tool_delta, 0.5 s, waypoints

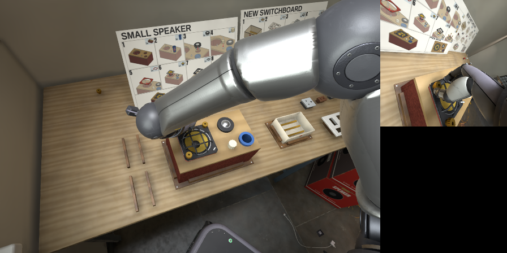R 18 487 278, 0 100 0, 67 0 74, 4, tips 15 28 104, 13 52 104, 5 37 53, -8 36 47. Base. Camera 630, 8 85 52, 100 -9 0

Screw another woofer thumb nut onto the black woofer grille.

R504500500500501406504t500498500i500502500m500500500r500499501 B500500500
